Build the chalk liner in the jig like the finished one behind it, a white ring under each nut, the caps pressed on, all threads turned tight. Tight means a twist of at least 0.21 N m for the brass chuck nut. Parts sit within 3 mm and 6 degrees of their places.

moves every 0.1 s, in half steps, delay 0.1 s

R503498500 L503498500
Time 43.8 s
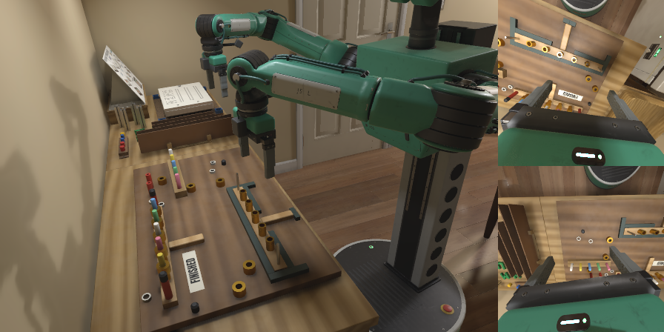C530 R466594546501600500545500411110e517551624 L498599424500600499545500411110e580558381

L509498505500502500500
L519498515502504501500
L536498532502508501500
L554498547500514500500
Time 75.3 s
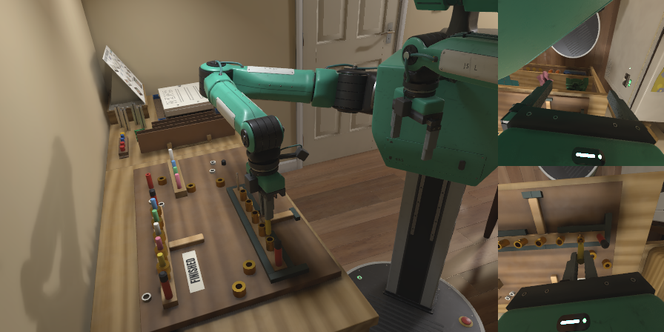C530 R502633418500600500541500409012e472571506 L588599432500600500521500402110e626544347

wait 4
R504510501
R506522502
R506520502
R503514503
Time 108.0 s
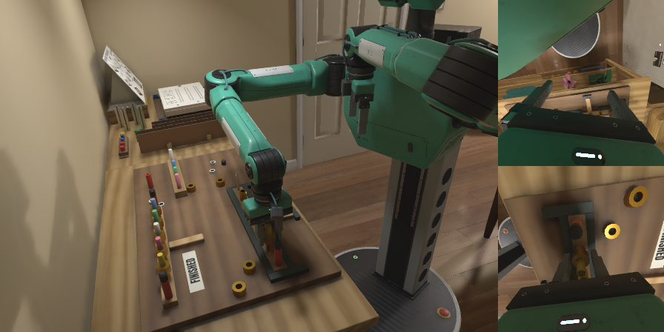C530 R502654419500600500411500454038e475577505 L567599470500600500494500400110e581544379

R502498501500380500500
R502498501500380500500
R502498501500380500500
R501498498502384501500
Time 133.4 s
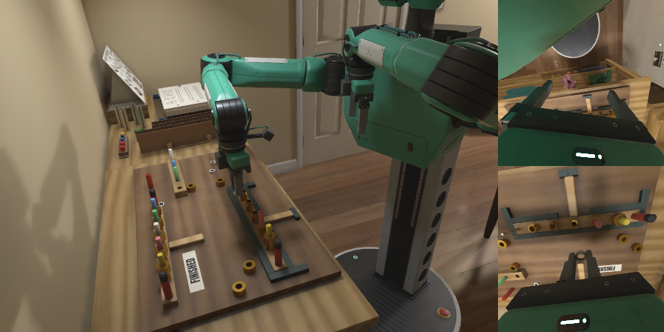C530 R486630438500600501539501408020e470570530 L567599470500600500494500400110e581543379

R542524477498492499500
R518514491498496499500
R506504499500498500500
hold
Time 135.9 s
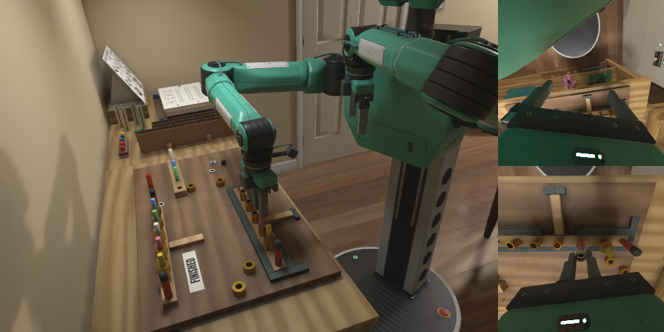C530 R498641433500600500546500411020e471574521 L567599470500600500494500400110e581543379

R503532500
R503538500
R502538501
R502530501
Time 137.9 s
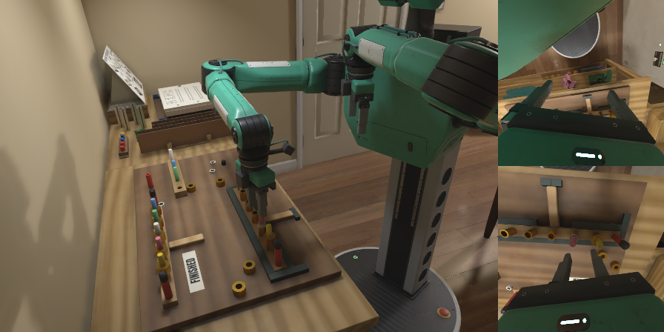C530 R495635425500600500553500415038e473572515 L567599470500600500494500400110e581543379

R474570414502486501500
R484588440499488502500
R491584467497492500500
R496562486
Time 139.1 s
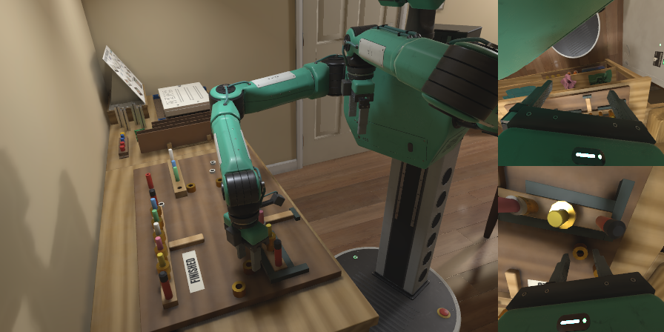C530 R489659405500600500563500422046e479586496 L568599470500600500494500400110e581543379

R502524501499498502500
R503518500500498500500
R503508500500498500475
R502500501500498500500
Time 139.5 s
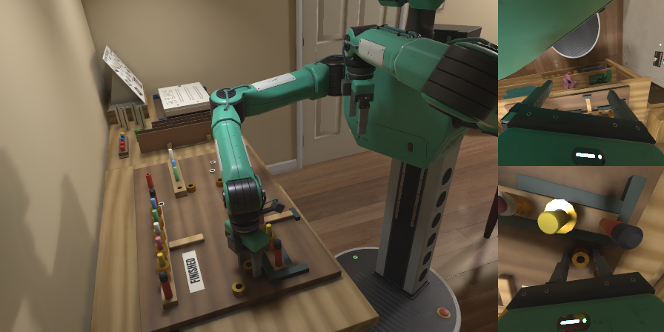C530 R489664405500600500564500423046e479589496 L567599470500600500494500400110e581543379

hold
R502498501
R502494501
R503470505500492500500
R505440512499482502500
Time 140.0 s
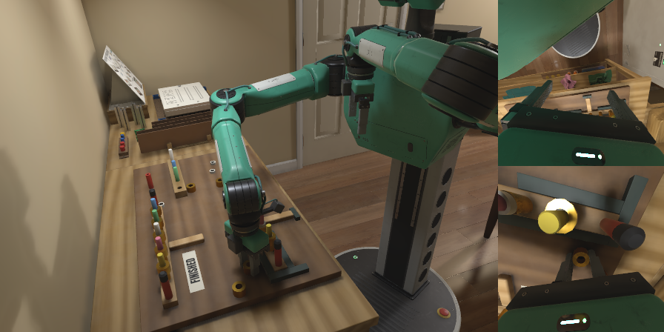C530 R489664405500600500565500424030e479589496 L567599470500600500494500400110e581543379

R511412527500464500500
R519396546500446500500
R524394566500428500500e479444558
R528404577502414501500e482444560
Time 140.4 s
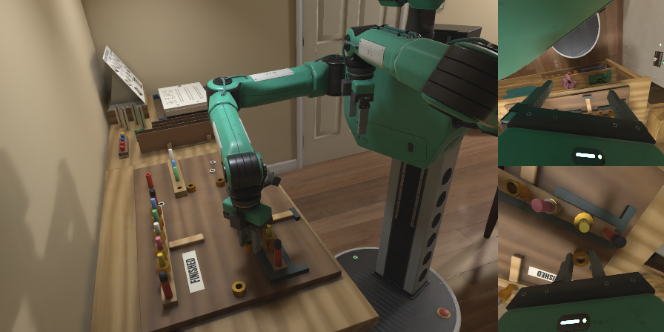C530 R491647411500600499582500443030e476580503 L567599470500600500494500400110e581543379

R529424581503420500500e483462561
R529448575503436500500
R520482555503458500500
R512506530502474501500
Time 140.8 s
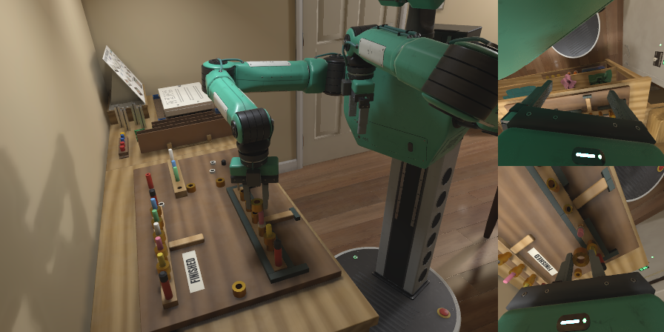C530 R497631427500600499600500496030e472571517 L567599470500600500494500400110e581543379

R507512511
R503504503500496500500
hold
hold
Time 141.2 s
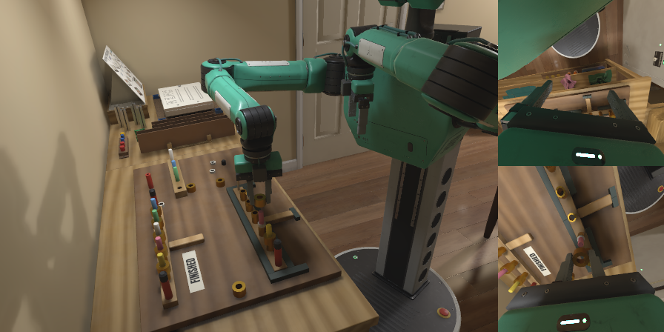C530 R498632431499600500600501508030e471572520 L567599470500600500494500400110e581543379

hold
R503498500
hold
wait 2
R502512507
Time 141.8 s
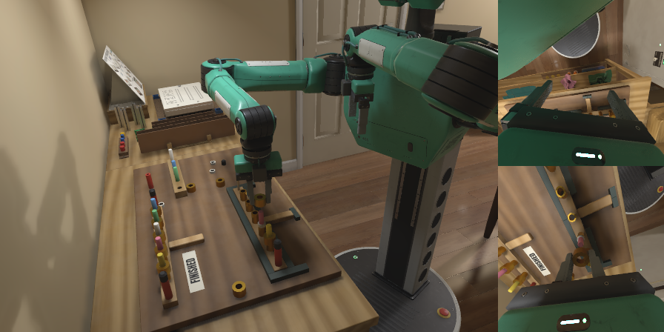C530 R498632431500600500600500508030e471572520 L567599470500600500494500400110e581543379

R503528513500498500500
R501538511
R501538506500496500500
R503532503
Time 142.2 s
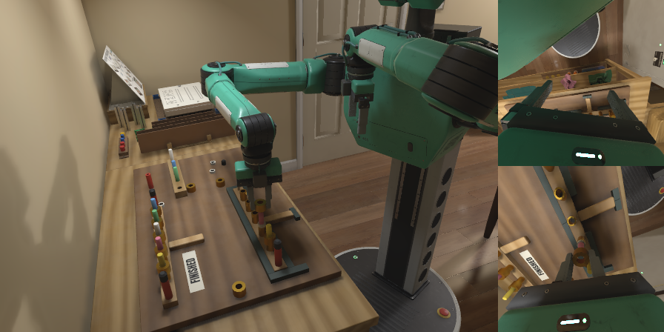C530 R498639433500600500600500509030e471575521 L567599470500600500494500400110e581543379

R504526501500498500500
R503518500500498500500
R503516500500496500500
R503520500
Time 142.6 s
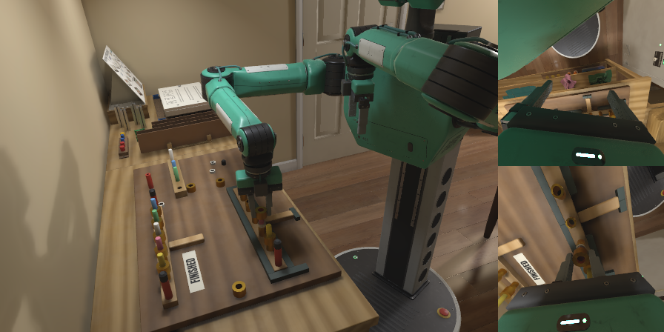C530 R498644433500600500599500511030e471578521 L567599470500600500494500400110e581543379

R502526501500498500500
R500524500
R503520500
R503514500
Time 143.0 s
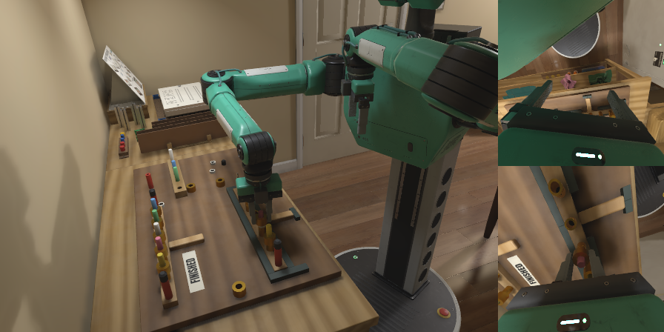C530 R498650433500600500599500513030e471581521 L567599470500600500494500400110e581543379

R503510500
R503508500
R503506500
hold
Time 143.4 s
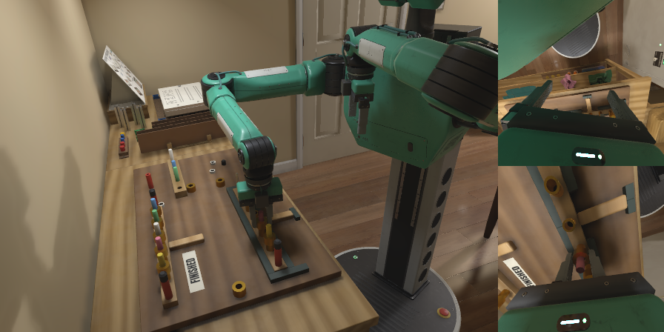C530 R498653433500600500599500513030e471583521 L567599470500600500494500400110e581543379

R503500500
hold
hold
hold
R503500500500550500500e501498496
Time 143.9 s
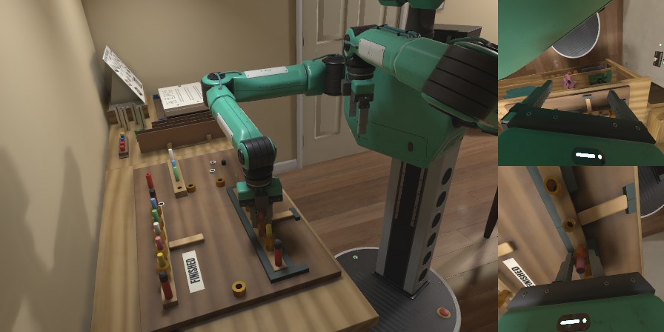C530 R498653433500600500599500513030e471583521 L567599470500600500494500400110e581543379

R503500500500600500500
R503500500499618502500
R503500500499618502500
R503500500500620500500e500500497 Le503504497
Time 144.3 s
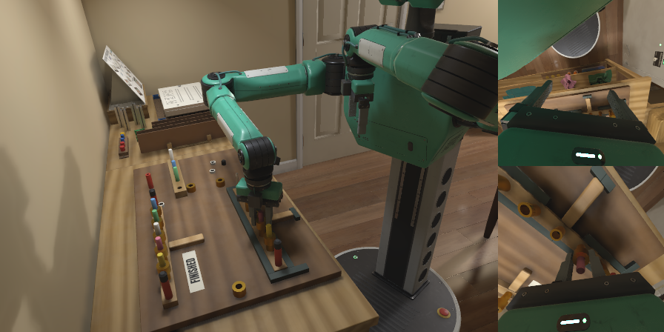C530 R498653433500600500590500456030e471583521 L567599470500600500494500400110e581543379

R503500500497620500500
R503500500499620502500
R503500500498620499500
R503500500497620500500e501502498
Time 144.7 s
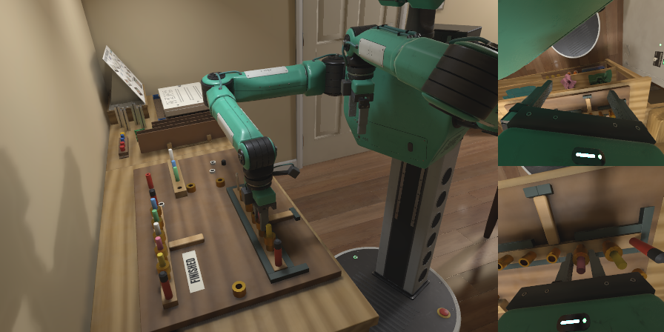C530 R498653433500600501522501402030e471583520 L567599470500600500494500400110e581543379

R503500500497620500500
R503500500497620500500
R501500498497620500500
R501500498497620500500e498502499
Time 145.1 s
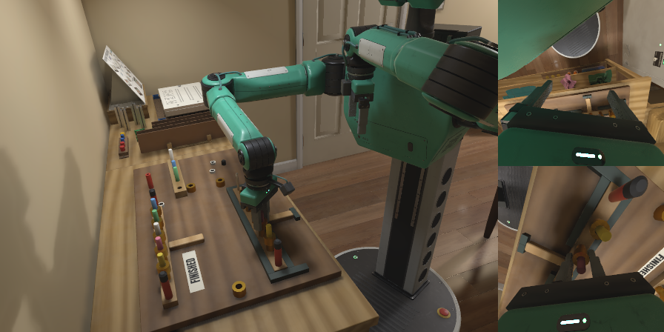C530 R498653433500600501437501422030e471583520 L567599470500600500494500400110e581543379

R501500498497620500500
R501500498497620500500
R501500498497620500500
R501500498499620502500
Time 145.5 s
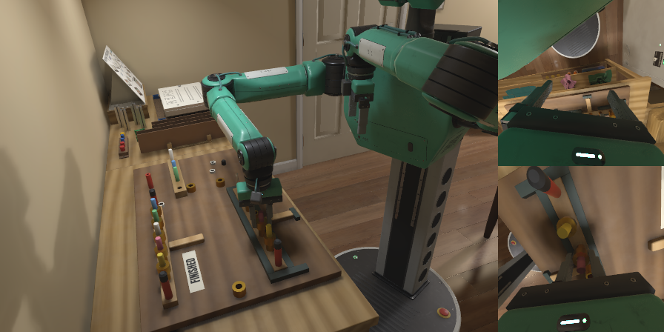C530 R498653433501600501400501501030e471584521 L567599470500600500494500400110e581543379

R501500498499620502500e501500496
R501500498497620503500
R501500498499620502500
R501500498499620502500
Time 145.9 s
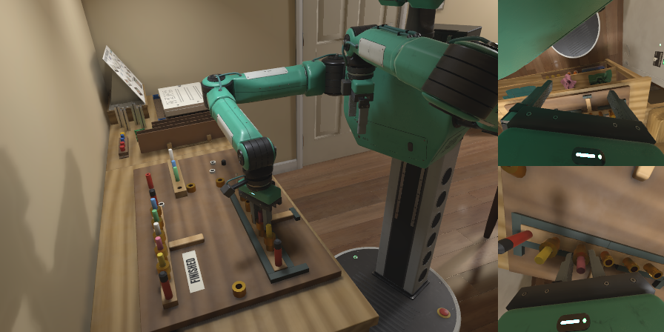C530 R498653433501600501438500579030e471584521 L567599470500600500494500400110e581543379

R501500498499620502500
R501500498499620502500e501502496
R501500498499620502500
R501500498499620502500
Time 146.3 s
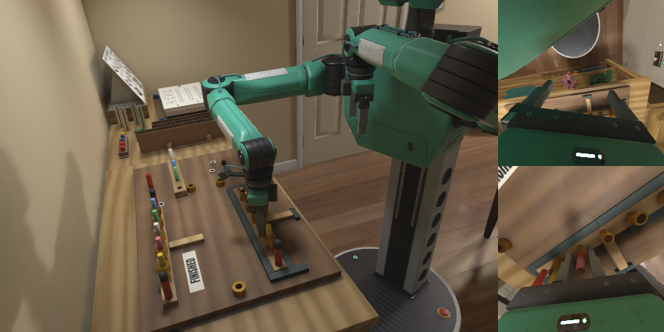C530 R498653433500600501523499597030e471586521 L567599470500600500494500400110e581543379

R501498498499612502500
R501498498499570502500
R501498498499526502500
hold
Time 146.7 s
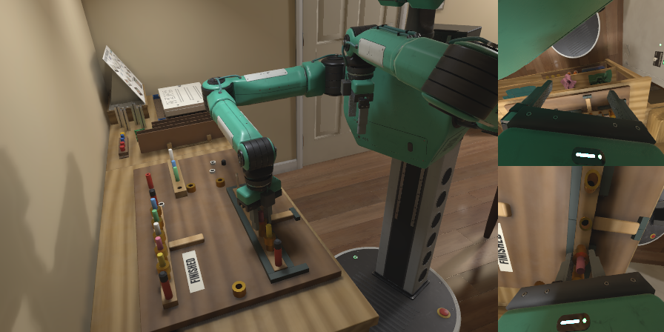C530 R498653433501600501583499556030e471587521 L567599470500600500494500400110e581543379

hold
R501500498499498502510
R501500498499498502508
hold
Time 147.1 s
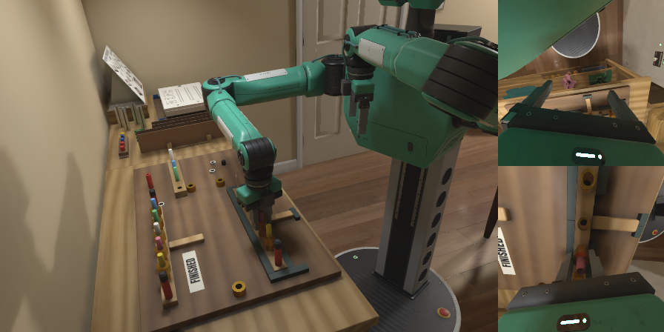C530 R498653433500600500584499554038e471587521 L567599470500600500494500400110e581543379

hold
R503496503500492500500
R503496503500450500500e501494496
R503498500500406500500
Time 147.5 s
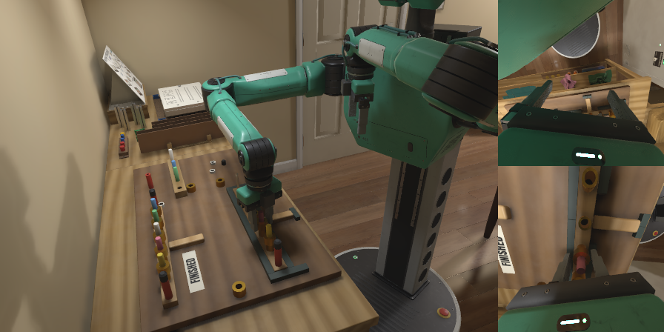C530 R498653433500600500583500556038e471587521 L567599470500600500494500400110e581543379

R503498500502386501500
R502498501500380503500
R502498501500380500500e501494496
R502498501500380500500
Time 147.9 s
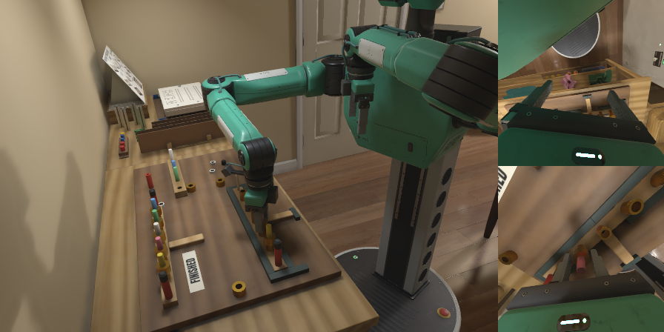C530 R498653433500600500519500598038e471586521 L567599470500600500494500400110e581543379

R501498498500380500500
R503498500502380501500
R503498500502380501500e500492497
R503498500500380500500
